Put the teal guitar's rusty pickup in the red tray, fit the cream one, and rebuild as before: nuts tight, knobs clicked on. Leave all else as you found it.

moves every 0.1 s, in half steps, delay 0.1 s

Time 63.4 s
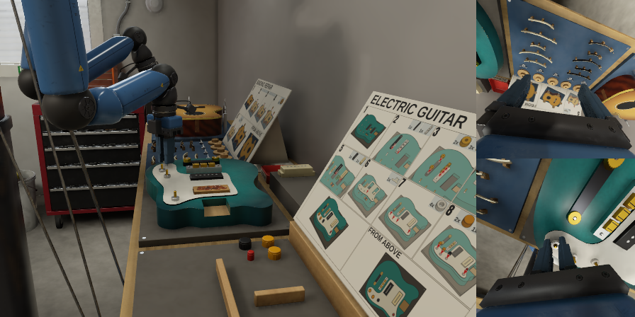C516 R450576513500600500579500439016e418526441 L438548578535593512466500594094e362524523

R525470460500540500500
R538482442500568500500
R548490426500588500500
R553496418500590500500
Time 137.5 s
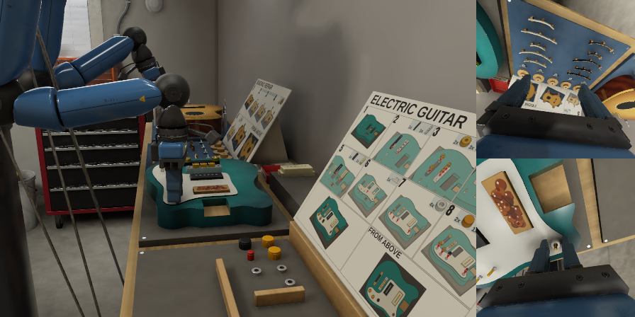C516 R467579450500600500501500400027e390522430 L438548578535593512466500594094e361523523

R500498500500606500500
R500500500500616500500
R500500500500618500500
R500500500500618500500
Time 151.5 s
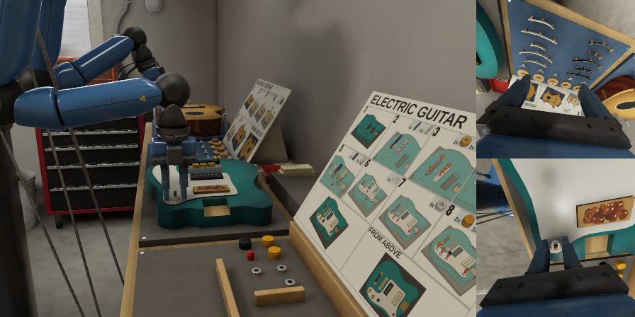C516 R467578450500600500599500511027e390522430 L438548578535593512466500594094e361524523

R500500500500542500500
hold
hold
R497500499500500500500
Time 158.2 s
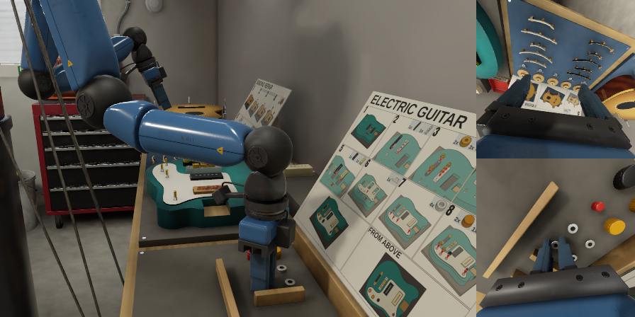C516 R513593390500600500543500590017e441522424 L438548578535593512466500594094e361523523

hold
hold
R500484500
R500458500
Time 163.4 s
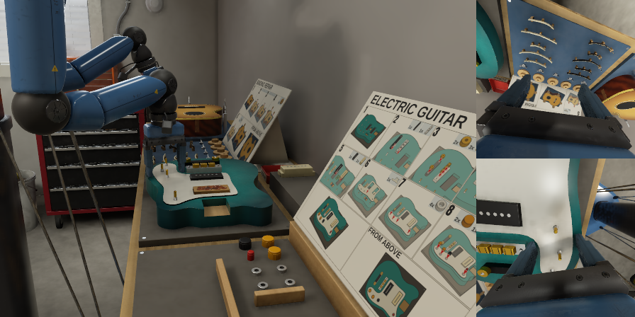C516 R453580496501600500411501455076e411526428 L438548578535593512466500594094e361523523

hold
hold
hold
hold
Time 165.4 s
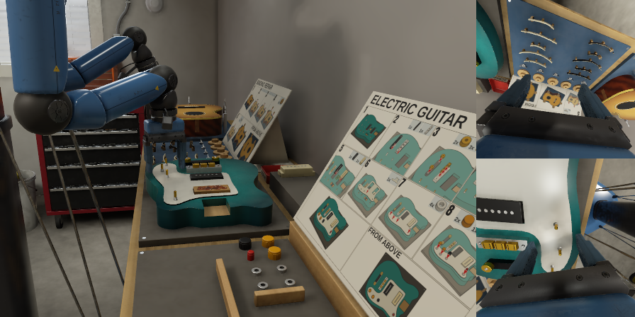C516 R453577496500600500411500455077e411526429 L438548578535593512466500594094e362524523

R499516498
R499514498
R500508500
hold
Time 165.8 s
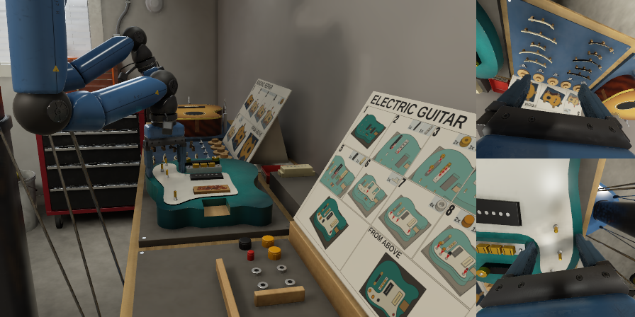C516 R453580496500600500411500455077e411526428 L438548578535593512466500594094e362524523

hold
R500500500500500500477
hold
hold
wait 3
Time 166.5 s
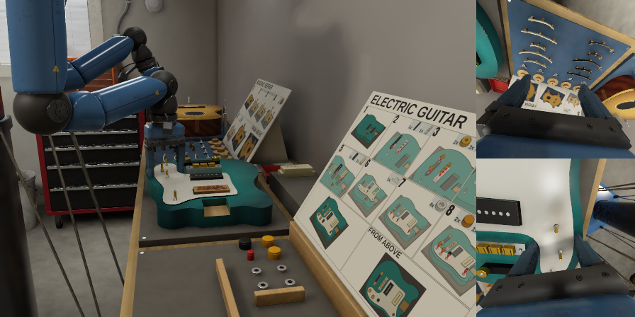C516 R453580496500600500411500455070e411526429 L438548578535593512466500594094e361524523

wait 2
R500494500
R500488500
R500484500
R500482500
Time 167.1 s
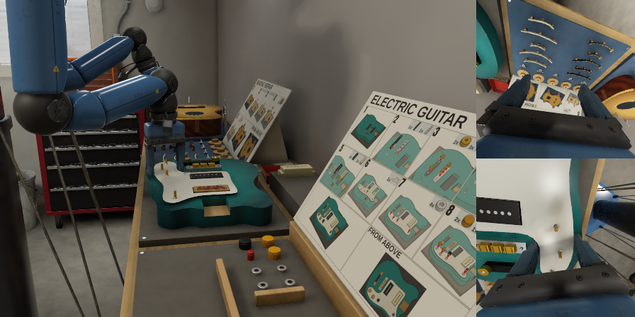C516 R453579496500600500411500455069e411526429 L438548578535593512466500594094e362524523

R500474500
R500468500
R500468500
R500472500
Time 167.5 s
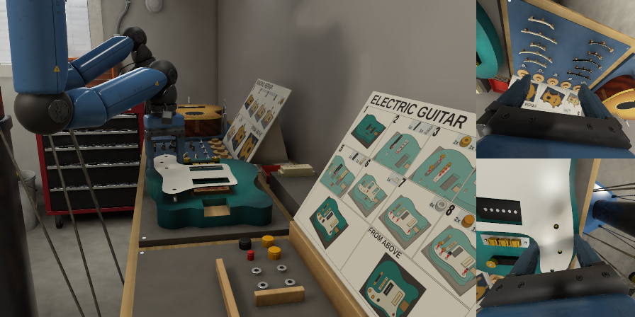C516 R453573496500600500411500455069e411526429 L438548578535593512466500594094e362524523

R500482500
R500492500
hold
hold
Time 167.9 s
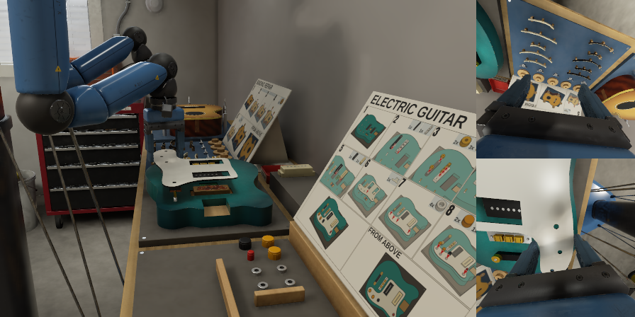C516 R453570496500600500411500455069e412526430 L438548578535593512466500594094e362524523

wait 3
R506500479
R516498457
R526498437
R533500420
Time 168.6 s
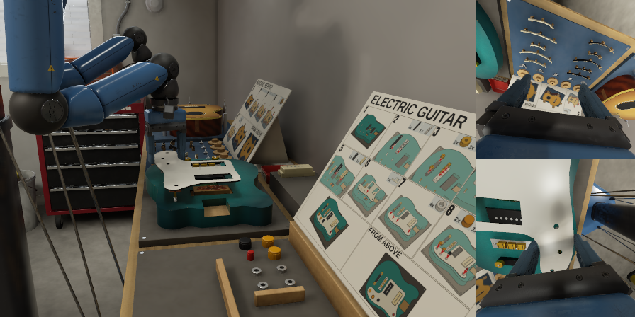C516 R456570490500600501411500454069e409526427 L438548578535593512466500594094e362524523

R535500413
R535498413
R536498415
R536500415
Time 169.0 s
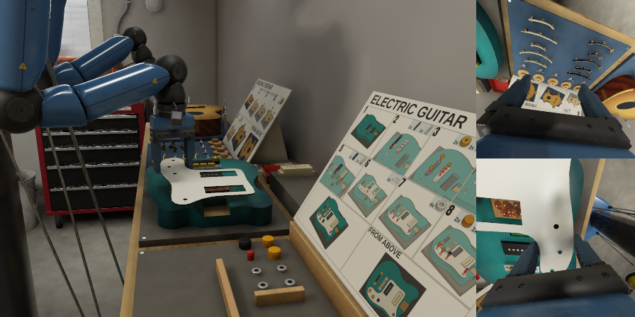C516 R463570471499600501411500454069e401524425 L438548578535593512466500594094e362524523

R536500415
R537498412
R536498411
R535500413
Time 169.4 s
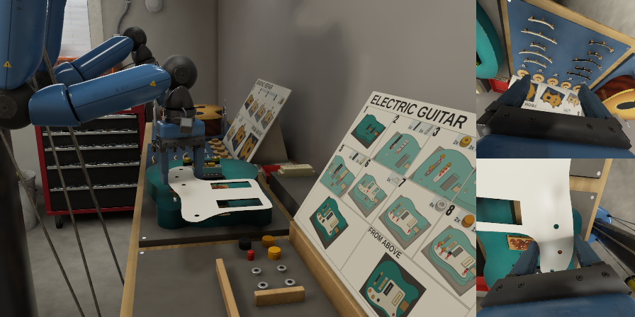C516 R471570453500600501411500455069e395524430 L438548578535593512466500594094e362524523

R535500413
R537498412
R537498412
R538500414
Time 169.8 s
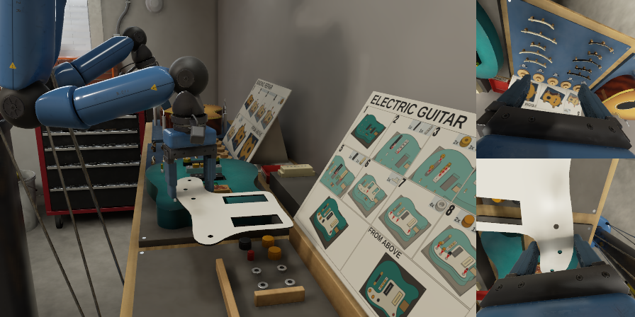C516 R479570433500600501411500455069e399525437 L438548578535593512466500594094e361523523

R537502412
R535504413
R531512421497502499500
R527524433
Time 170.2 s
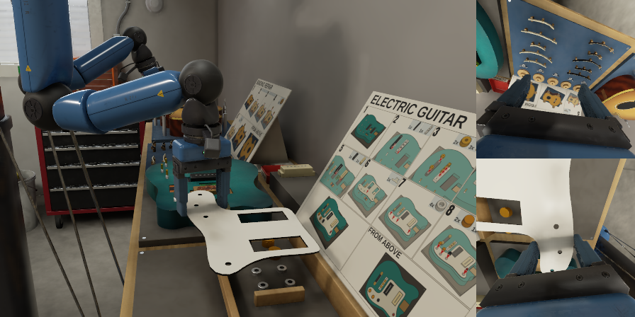C516 R486571415500600501411500455069e410526438 L438548578535593512466500594094e362523523

R521538447
R513546462
R510548472
R506548479
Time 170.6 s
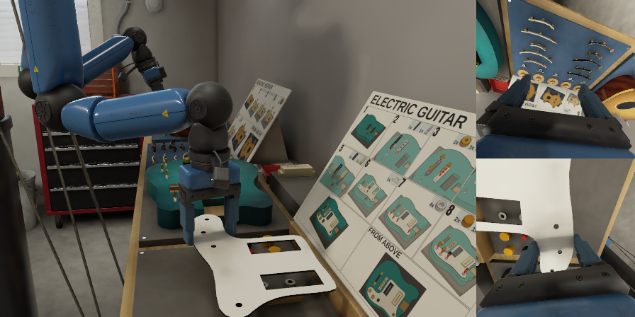C516 R490580404500600501410500455069e417527436 L438548578535593512466500594094e362524523

R503534489
R501518496
R502510499
R500510500
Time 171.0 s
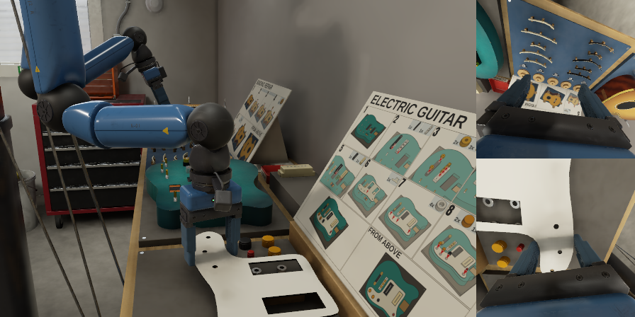C516 R491587402500600500411500455069e418527436 L438548578535593512466500594094e362523523

R500506500
hold
hold
R500500500500500500510
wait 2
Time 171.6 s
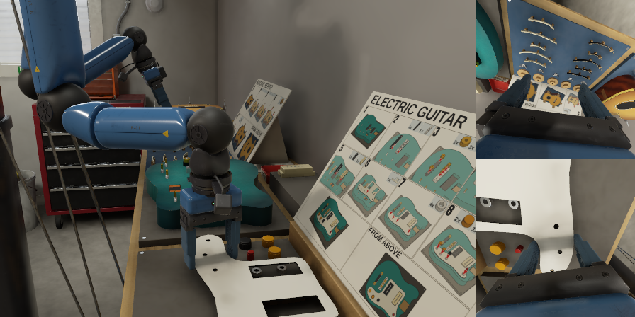C516 R491588402500600500411500455069e418527436 L438548578535593512466500594094e361523523

hold
hold
hold
R500498500
R500492500
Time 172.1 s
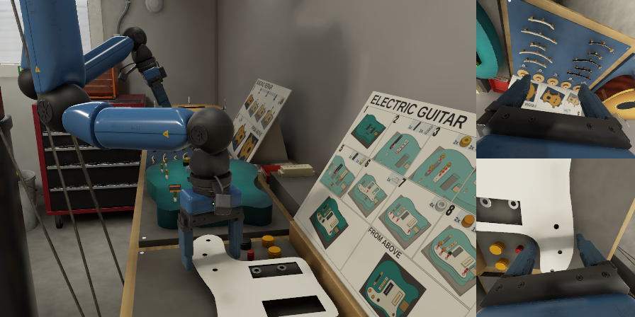C516 R491588402500600500411500455079e418527436 L438548578535593512466500594094e361523523

R499480503501504502500
R497448511505532503500
R497422524511562503471
R496422552513580502500
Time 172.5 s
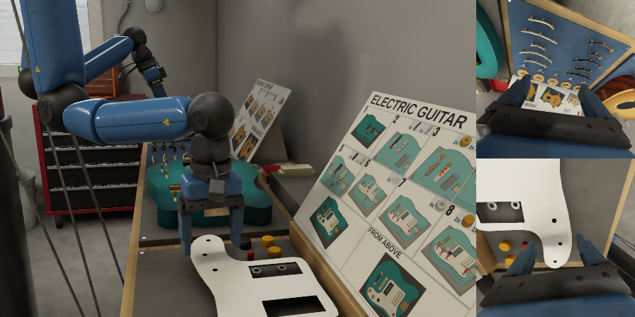C516 R490580404499600503404500471079e418527436 L438548578535593512466500594094e361524523

R492438580515588501500
R490464600516584499500
R489484611514576498500
R490496612513572496500
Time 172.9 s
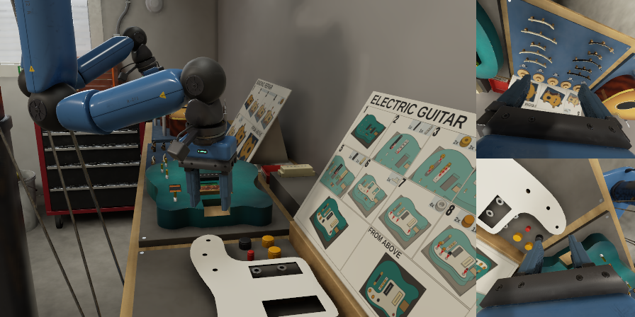C516 R489569422505599512406501533050e413527438 L438548578535593512466500594094e361523523

R491500610513570494500
R492500607512570492500
R492500606510568491500
R493500601508566491500
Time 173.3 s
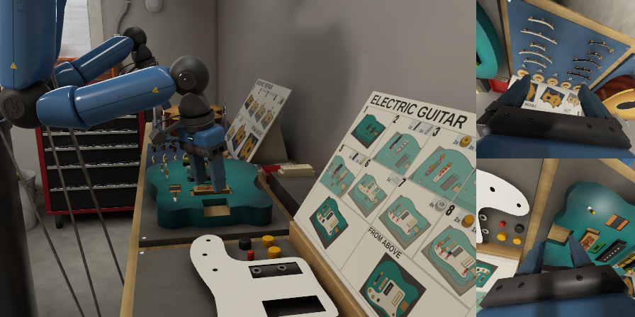C516 R487568446517598514435501576050e400525437 L438548578535593512466500594094e361524523

R493500597507562489500
R494506573507552489500
R498514545506538492500
R498514521503522497500
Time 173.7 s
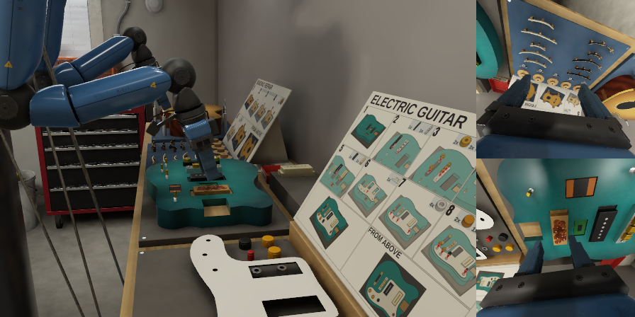C516 R486569463529595508473501596050e396524429 L438548578535593512466500594094e361523523

R499508509502510499500
hold
hold
hold
hold
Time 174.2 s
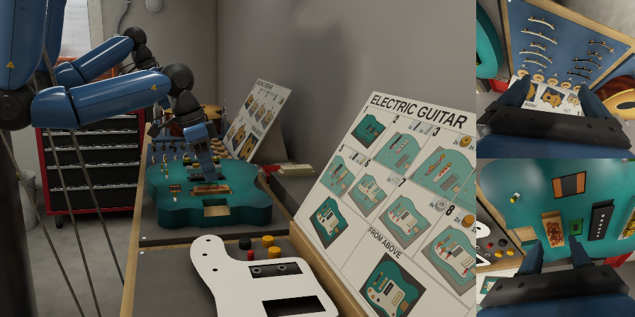C516 R486571465530595506480500598050e396524427 L438548578535593512466500594094e362524523

hold
R500516500
R500532500
R500536500
R500532500
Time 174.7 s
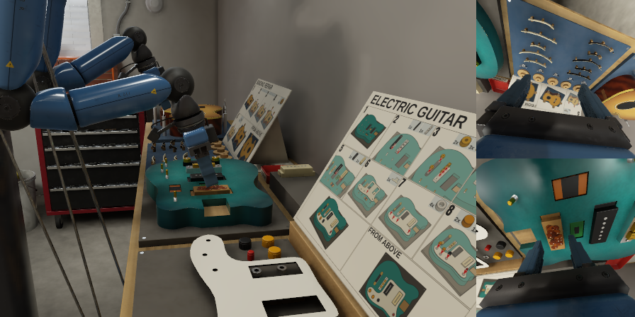C516 R486574465530595506480500598050e396524427 L438548578535593512466500594094e361524523

R500518500
hold
hold
R498500501500500500474
hold
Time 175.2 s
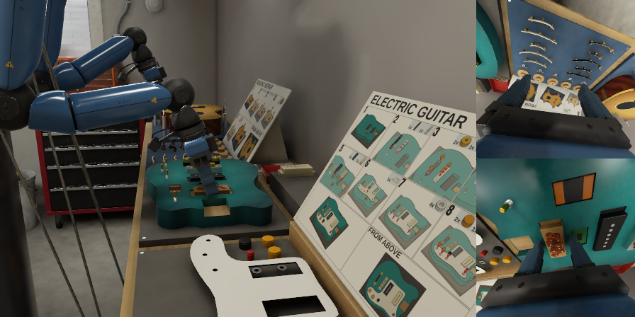C516 R486579465530595506480500598050e396524427 L438548578535593512466500594094e362523523

hold
hold
hold
hold
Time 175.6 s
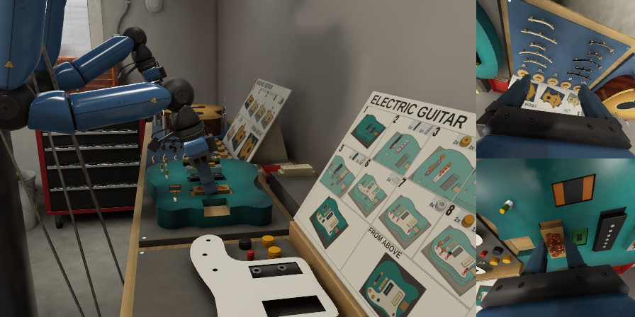C516 R486579465530595506480500598035e396524427 L438548578535593512466500594094e362523523

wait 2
R500478500
R503456503
R517452522
R535460543500502500500
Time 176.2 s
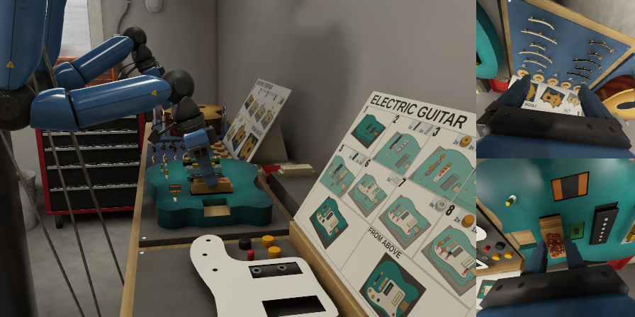C516 R486573466530595506480500598035e396524427 L438548578535593512466500594094e362524523

R552474565500504500500
R562488581500504500500
R566496588
R568498587500502500500
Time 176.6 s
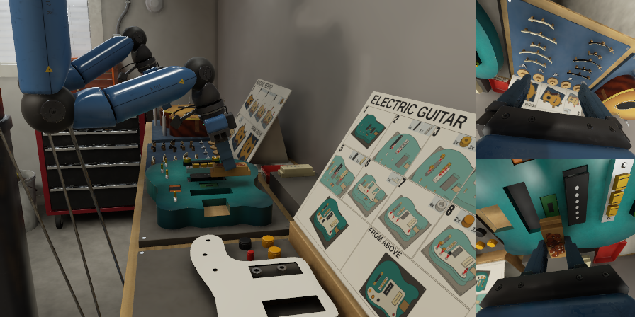C516 R498568481530595505482500598035e412526434 L438548578535593512466500594094e361524523

R568496587502504499500
R565496586502504499500
R565498586
R566498588500502500500
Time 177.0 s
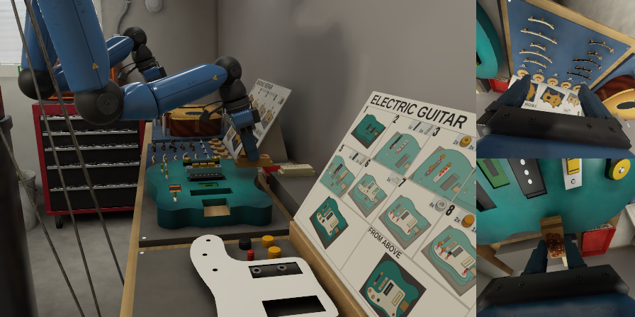C516 R513568501530595504485500599035e430525448 L438548578535593512466500594094e361523523

R566498588500504500500
R568498587
R567498586501502497500
R564498582501504497500
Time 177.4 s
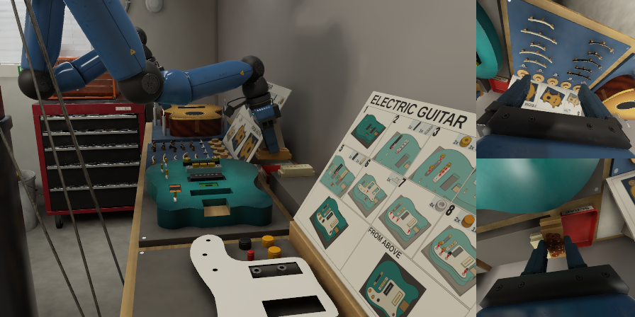C516 R528568520530595503487501599035e448516464 L438548578535593512466500594094e361523523

R551508568
R537520549502502499500
R519532526
R506536506502502499500
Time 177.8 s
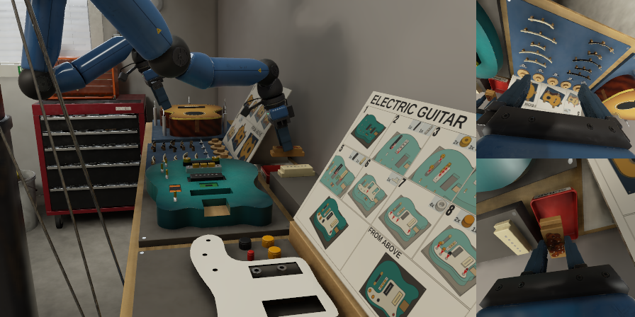C516 R538572534531595503490500599035e461503478 L438548578535593512466500594094e361523523

R499528498
R499512498
hold
hold
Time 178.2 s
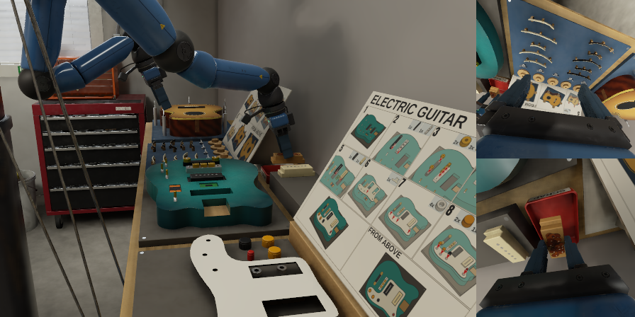C516 R538577534531595503490500600035e463500480 L438548578535593512466500594094e361523523

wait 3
R499520498
R500538500
R502538499
R503532501
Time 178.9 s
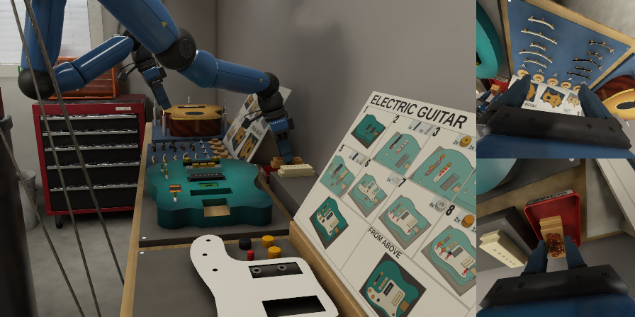C516 R538581534531595503490500600035e465498481 L438548578535593512466500594094e361524523

R500530500
R498518501e533438531
R497506499e524456522
R497500499e509484508
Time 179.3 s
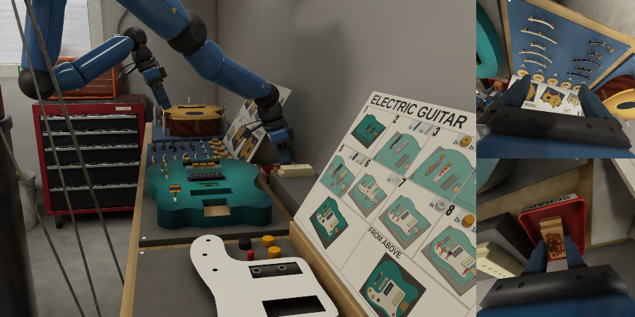C516 R539588534531595503490500600035e471488487 L438548578535593512466500594094e361523523

Re503498501
hold
hold
hold
R498502501e501504502 L500502500
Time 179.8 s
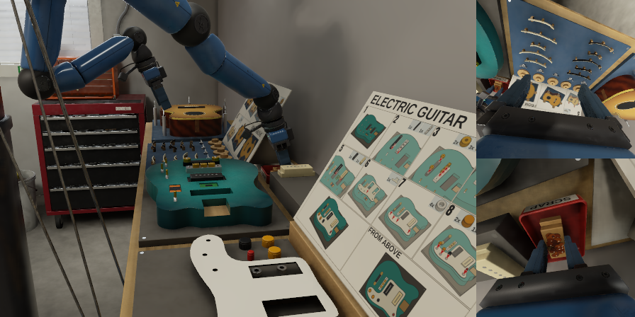C516 R538588534531595503490500600035e472486488 L438548578535593512466500594094e361523523

R498508501e501508502 L500510500e500512500
R500512500e503512501 L500514500e500516500
Re500510500 Le500512500
R500500500
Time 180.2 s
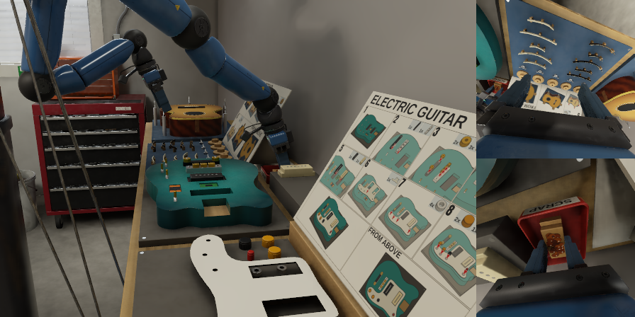C516 R538590534531595503490500600035e472487488 L438550578535593512466500594094e361525523

hold
R500500500
L497500499
R500500500500500500510
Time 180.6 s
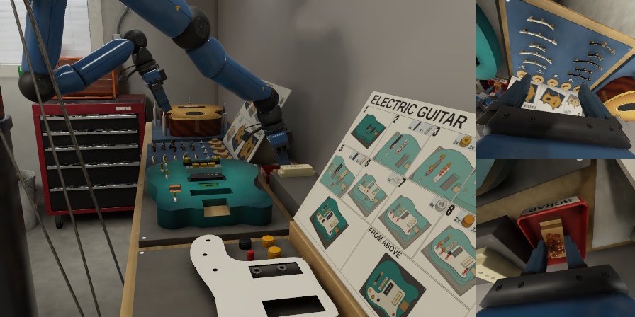C516 R538590534531595503490500600035e472488488 L438550578535593512466500594094e362525523

Re501500502
hold
hold
hold
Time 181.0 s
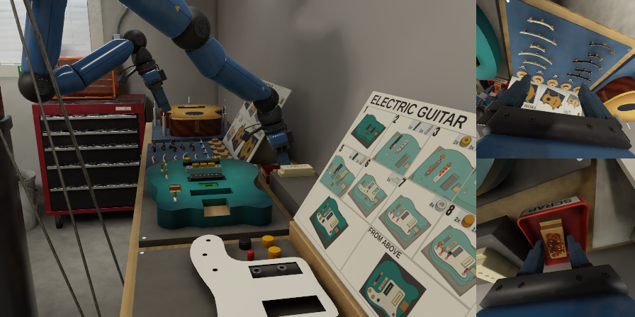C516 R538590534531595503490500600045e472488488 L438550578535593512466500594094e361525523

R503492501e482534485
R500482500 L500500500
R497476497
R497468499
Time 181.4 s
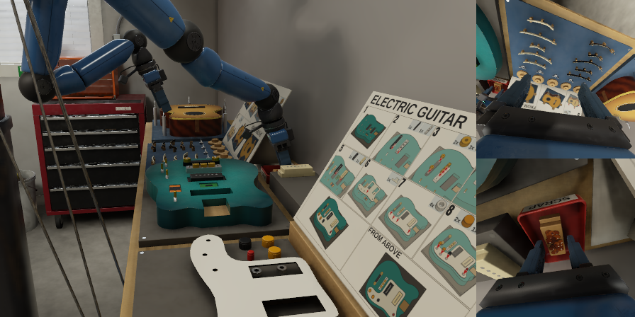C516 R538587534531595503490500600045e468495484 L438550578535593512466500594094e361526523

R500450500
R500438494499498503507
R500440475497496511500
R502452453496494520500
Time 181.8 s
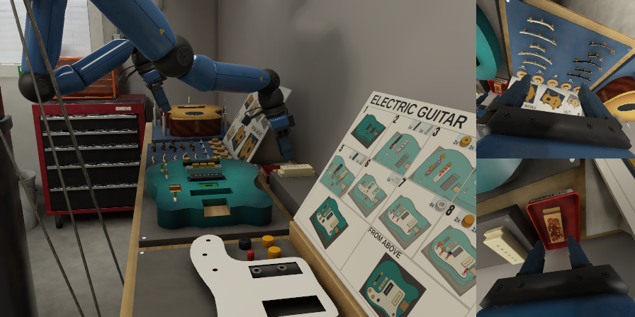C516 R538576533529596503489500599045e463503479 L438550578535593512466500594094e361526523

R505470431496492527500
R507486418497492528500
R507496412496492527500
R506498420497492522500
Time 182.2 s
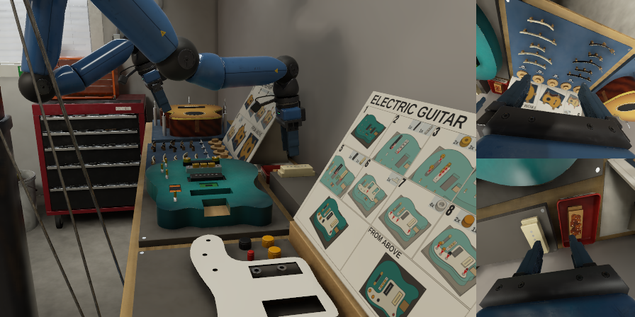C516 R539570518510599502483500599052e467504473 L438550578535593512466500594094e361526523

R505500444496494514500
R502500468496498508500
R500498485
R500498494501500502500
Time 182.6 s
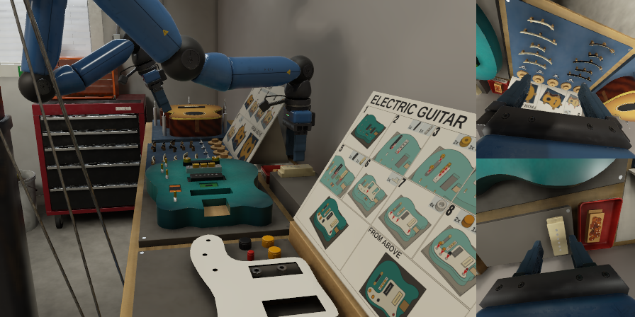C516 R540570507501600500480500598052e470504468 L438550578535593512466500594094e361526523

hold
hold
hold
hold
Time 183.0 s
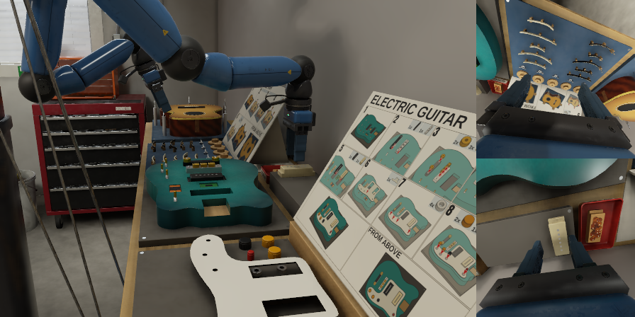C516 R540570506500600500480500598052e471504467 L438550578535593512466500594094e361526523

hold
hold
hold
R498500501
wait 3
R493498498498492501500
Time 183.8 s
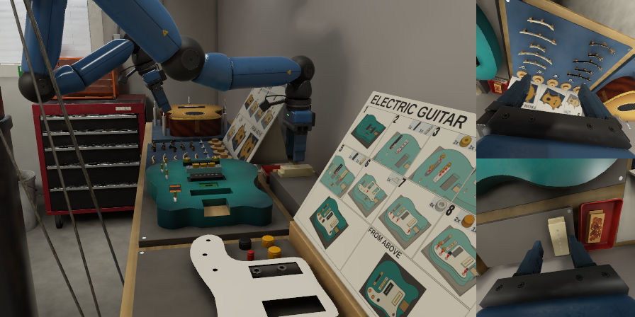C516 R540570506500600500480500598052e470504467 L438550578535593512466500594094e361526523

R484498495498482501500
R475500493500474500500
R470500491500470500500
R467500490500468500500
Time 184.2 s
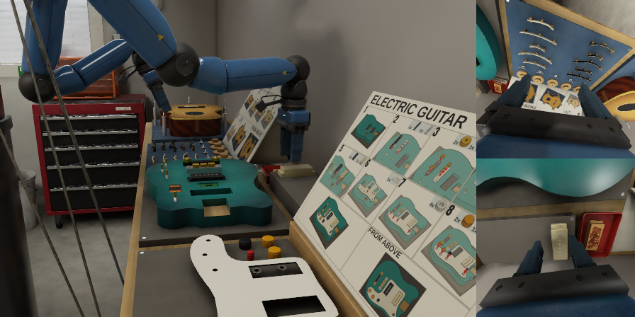C516 R536570505500600500465500594052e467507466 L438550578535593512466500594094e361526523

R469500489500470500500
R477500493500478500500
R486500496500486500500
R494500500500492500500
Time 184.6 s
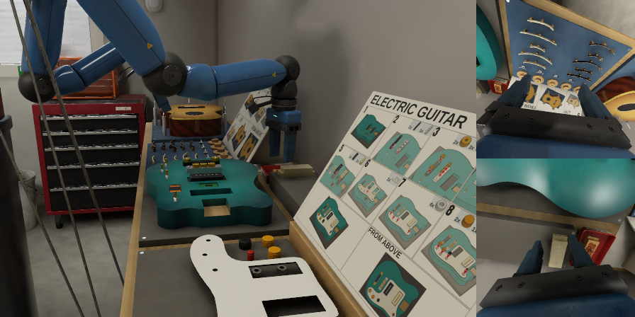C516 R530570503500600500448500585052e461512463 L438550578535593512466500594094e361526523

hold
hold
hold
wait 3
R509500503500508500500
